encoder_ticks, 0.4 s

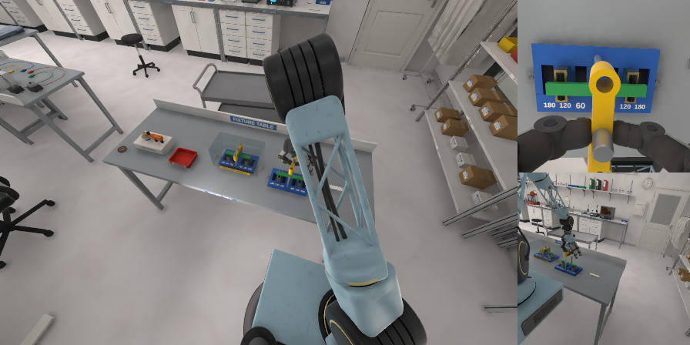R joints -46 45 -29 104 27 39 92, 664 249 178, 0 -7 -100, 1 -100 7, 12, tips 0 -20 158, 30 99 175, 0 14 160, -30 99 175. Torso joints 621. Base. Camera 9 227 962, 56 18 -81, 31 -95 0
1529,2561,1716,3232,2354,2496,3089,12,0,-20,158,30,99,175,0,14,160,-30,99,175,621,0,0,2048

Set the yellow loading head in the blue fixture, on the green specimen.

1540,2575,1727,3229,2363,2487,3082,0,0,-8,151,30,99,175,0,-6,148,-30,99,175,621,0,0,2048
